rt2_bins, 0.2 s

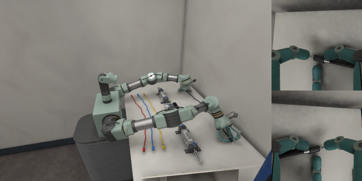R 731 -361 12, 31 -58 -75, -60 -73 32, 31, tips 0 -24 133, 20 12 132, -20 12 133. L 722 266 12, 27 60 -75, 64 -70 -32, 31, tips 0 24 132, 20 -12 133, -20 -12 132. Base. Camera 166 -866 718, 7 87 -49, 99 -13 -9

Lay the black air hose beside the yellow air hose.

0 112 130 128 132 130 103 198 128 128 128 128 128 128 128 128 128 112 126 127 123 129 154 199 128 128 128 128 128 128 128 128 128 128 128 128
